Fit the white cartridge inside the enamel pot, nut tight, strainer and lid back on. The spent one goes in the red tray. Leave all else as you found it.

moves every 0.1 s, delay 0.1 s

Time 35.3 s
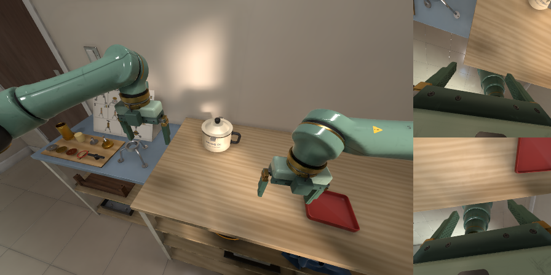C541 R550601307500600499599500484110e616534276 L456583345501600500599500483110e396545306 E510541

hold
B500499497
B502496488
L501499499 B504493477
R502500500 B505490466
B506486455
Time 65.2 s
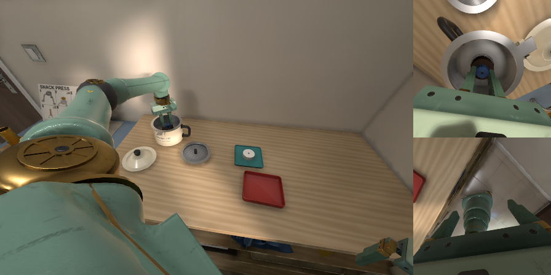C542 R586600260500600499567500426110e618533195 L451624414500600500420500440027e428551347 E548542

L501500500501440501500
L501500500501440500500
L501500500500441500500
L501500500501440500500e501496501
L501500500501440500500
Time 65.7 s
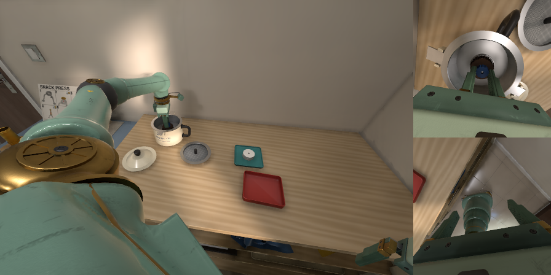C542 R586600260500600499567500426110e618533195 L451624414500600500519500402027e429551348 E548542

L501500500501440500500
L501500500501440500500
L501500500501440501500
L501500500501440501500
L500500500501440501500
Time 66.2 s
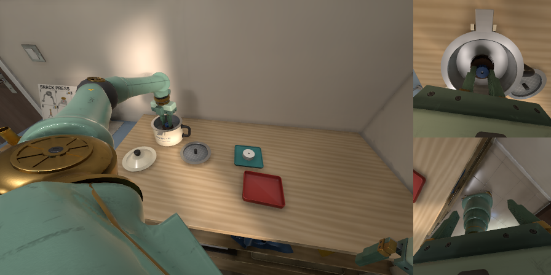C542 R586600260500600499567500426110e618533195 L451624414500600499597499476027e429549348 E548542

L500500500501440501500e501497502
L500500500501441501500
L499500500500440501500
L499500500500440501500
L499500500500440501500
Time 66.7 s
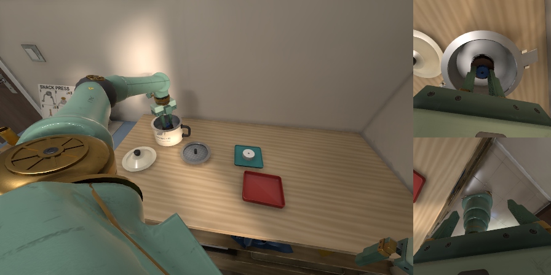C542 R586600260500600499567500426110e618533195 L451624414500600500564500577027e428548348 E548542

L499500499500444501500
L499500499500465501500
L500500499500491500515
L500500500500523500509e502499502
L500500500500548500500
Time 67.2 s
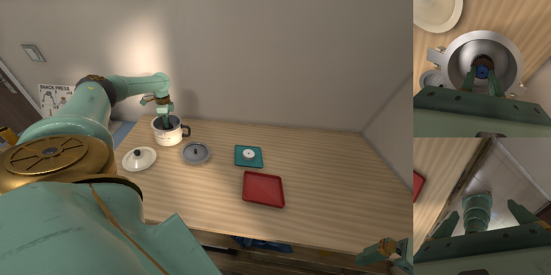C542 R586600260500600499567500426110e618533195 L451624414500600500495500600041e428548348 E548542

L500499500499558500500
L499500499499560500500
L500500499500560500500
L500499500500560500500
L500499500499560500500
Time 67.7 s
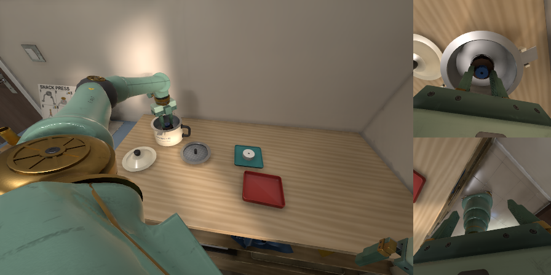C542 R586600260500600499567500426110e618533194 L451624414500600500583500556036e428549348 E548542

L500500500499560500500e502500501
L500499500500560499500
L500499500500560499500
L499500499499560500500
L500499500499559500500
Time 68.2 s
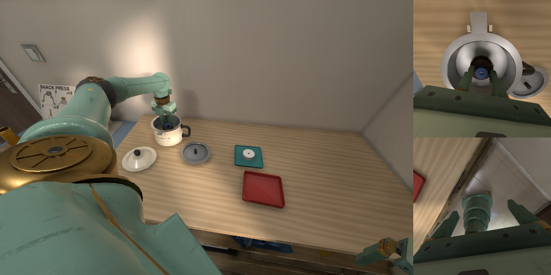C542 R586600260500600499567500426110e618533195 L451624414500600500587500450036e428549348 E548542

L500499500500559500500
L500500499500560500500
L499499499500560500500e499498500
L500499500500560500500
L500499500500560500500
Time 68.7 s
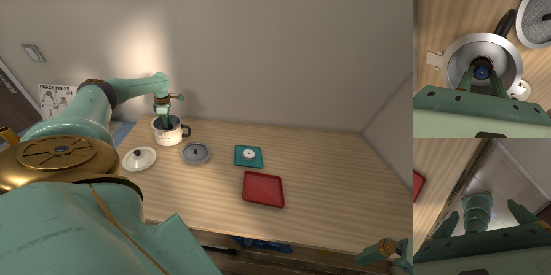C542 R586600260500600499567500426110e618533195 L451624414500600500492500400036e428550348 E548542

L500500500499560500500
L499499500499559500500
L500500500500560499500
L500500500500560499500
L500499500500560500500
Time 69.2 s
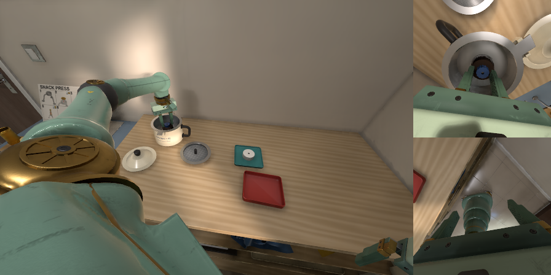C542 R586600260500600499567500426110e618533194 L451624414500600500407500464036e428551347 E548542

L500499499500560500500e499498500
L500499499500555500500
L499499500500535500500
L499500500500509500478
L500500500500477500500
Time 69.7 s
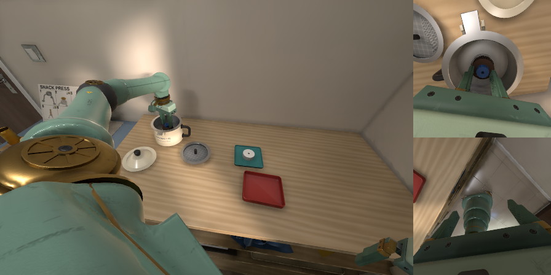C542 R586600260500600499567500426110e618533195 L451624414500600500417500556036e428551347 E548542

L500500499500452500500
L500500499500442500500
L500500499500440500500
L501500500501440500500
L501500500501440500500
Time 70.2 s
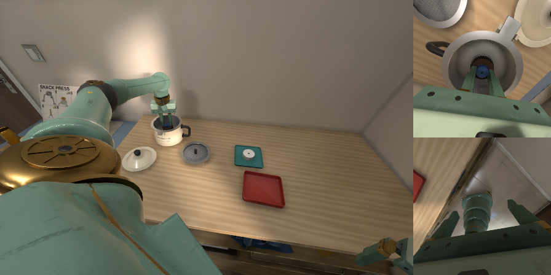C542 R586600260500600499567500426110e618533195 L451624414500600500402500481026e428551347 E548542

L501500500500440500500e501496500
L501500500500440500500
L501500500500440500500
L501500500500440500500
L501500500501440500500
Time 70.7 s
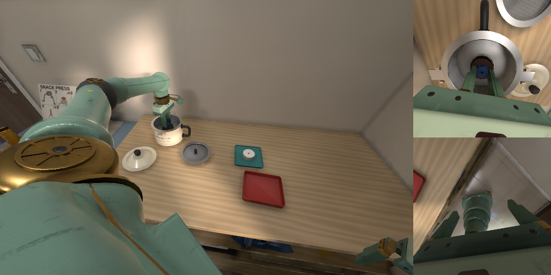C542 R586600260500600499567500426110e618533195 L451623414500600500475500403026e428550348 E548542

L501500500501440501500
L501500500501440500500
L501500501501440500500
L501500501501440500500e501496500
L501500500501440500500
